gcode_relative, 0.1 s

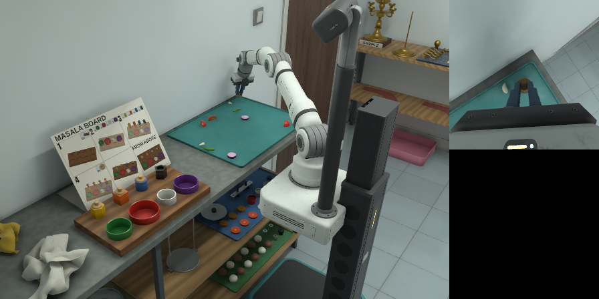R 730 -453 66, 31 -16 -94, -47 -88 0, 15. Base. Camera -558 1335 1043, 52 -68 -52, -79 -61 1

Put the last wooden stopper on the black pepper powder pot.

G91 G1 X-6.4 Y25.7 Z5.8 A0.0 B0.0 C0.0 S8.8
